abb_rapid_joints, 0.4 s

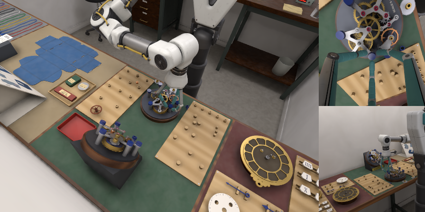R joints 52 23 -71 108 -123 101 137, 368 25 937, 0 0 -100, -47 88 0, 26, tips 0 -19 200, 17 10 200, -16 10 199. Torso joints 505. Camera 827 175 1547, -56 -25 -79, -50 86 8
MoveAbsJ [52.0,22.9,-71.3,107.7,-123.1,101.3,137.4], vmax, fine, tool0;
g_MoveTo 25.8;
Set_thumb [0.0,-19.2,199.6];
Set_index [17.2,10.0,200.0];
Set_middle [-16.0,9.8,199.4];
Set_torso [504.8];

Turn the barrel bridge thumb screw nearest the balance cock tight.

MoveAbsJ [59.1,24.0,-79.3,107.2,-117.7,95.4,88.9], vmax, fine, tool0;
g_MoveTo 26.0;
Set_thumb [0.0,-18.7,199.5];
Set_index [17.3,10.1,200.0];
Set_middle [-16.8,9.9,199.4];
